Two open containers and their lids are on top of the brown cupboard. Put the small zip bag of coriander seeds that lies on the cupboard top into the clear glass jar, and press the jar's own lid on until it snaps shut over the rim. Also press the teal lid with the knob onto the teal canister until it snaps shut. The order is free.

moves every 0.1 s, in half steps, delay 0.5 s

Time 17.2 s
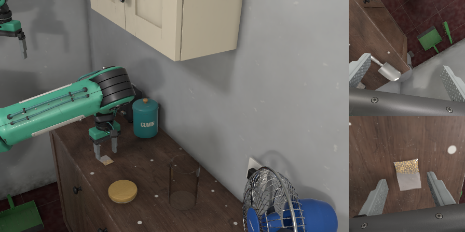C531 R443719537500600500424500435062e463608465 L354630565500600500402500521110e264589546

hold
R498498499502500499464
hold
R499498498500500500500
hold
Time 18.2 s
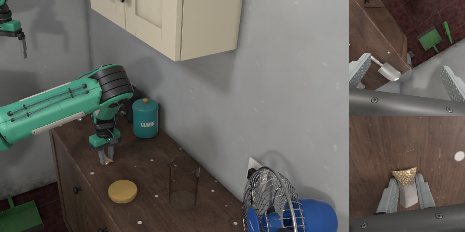C531 R443725536500600500425500434026e462609469 L354630565500600500402500521110e264589546

R515456488
R533446475
R552438461
R566436451
R573432447
R575432447499500498500
R575430447
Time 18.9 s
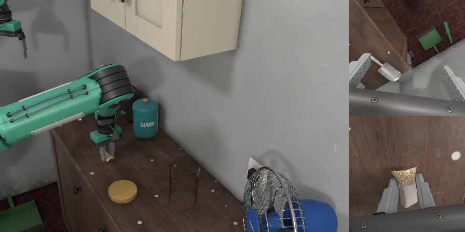C531 R446719535500600500425500434026e463607465 L354630565500600500402500521110e264589546

R575432447
R575432447
R577432446e508594423
R575432447499500496500
R578434444e498640461
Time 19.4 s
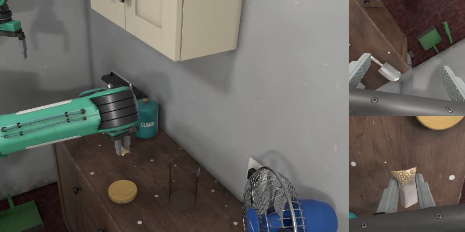C531 R463703523499600501425500434026e469609440 L354630565500600500402500521110e263589546

R579438441e493600481
R578444437e492554488
R580450437e494534493
R586458435e496516493
R589480437e496502486
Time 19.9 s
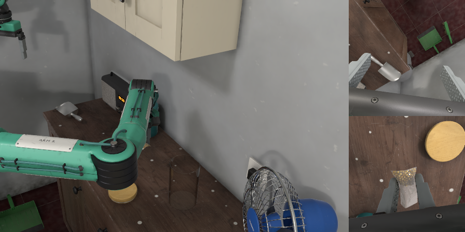C531 R482686510499600501425500434026e471633418 L354630565500600500402500521110e264589546

R585500440e499496488
R573514447e497502488
R557518458499502496500
R533520475 L496498499
R513522486
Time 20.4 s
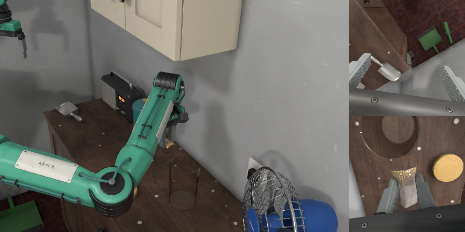C531 R503674494499600501425500434026e469652414 L354630565500600500402500521110e263589547

hold
R499502498
hold
R497498497
R495498497
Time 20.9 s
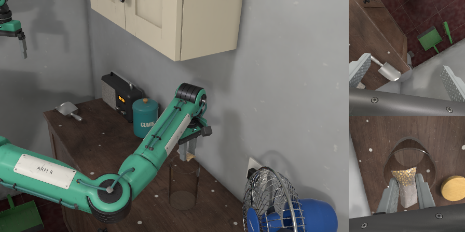C531 R517679484499600501424500435026e468654411 L354630565500600500402500521110e263589547

R493506498
R491516496
R491536496
R493552498
R498562499
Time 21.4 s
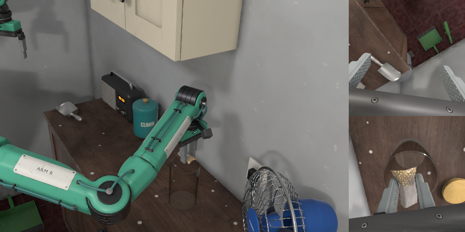C531 R518681484500600500424500435026e468655411 L354630565500600500402500521110e263589547

R498562499
R498560499
R497556497e497512495
R497544497
R498528499500500500521
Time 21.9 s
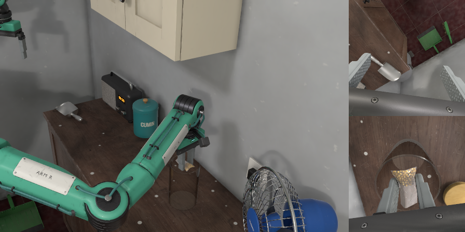C531 R517690484500600500424500435026e466659410 L354630565500600500402500521110e263589547

R498512499
hold
hold
R498496499
hold
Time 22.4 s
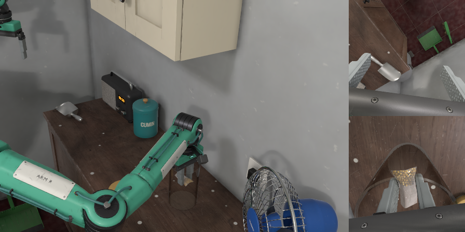C531 R516704484500600500424500435030e465664408 L354630565500600500402500521110e263590547

hold
hold
R498484499
R498470499
R498442499
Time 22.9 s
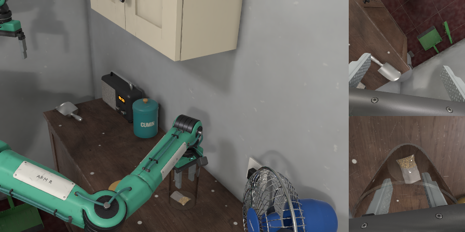C531 R517705484500600500424500435047e464665408 L354630565500600500402500521110e263589546

R498422499
R498408499
R495412497
R489428499e512456505
R479452499500500500510e507464496
R455474504e502484491
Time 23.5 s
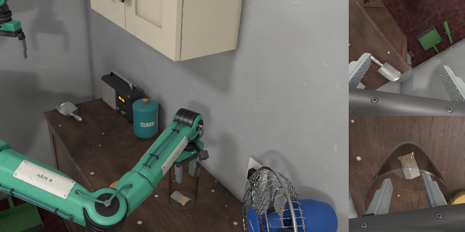C531 R517698484500600500424500435047e465663408 L354630565500600500402500521110e263589547

R429488507500500500511e495500481
R405494509e493498475
R391498511501500502512e493496475
R383508513e494500477
R387518512501498502512e495498481
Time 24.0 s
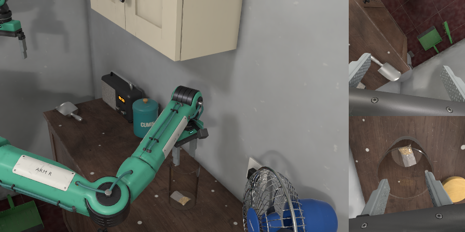C531 R514680484500600500424500435057e467655409 L354630565500600500402500521110e263589547

R393538510e494504485
R405556509501500502510e493504483
R423578506e492512486
R437590505501500502508
R451588503501500502500
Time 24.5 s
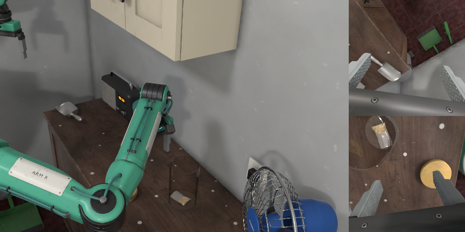C531 R489681487501600500424501435090e466656403 L354630565500600500402500520110e263589547

R459578503
R475556500
R487536499
R496516499
hold
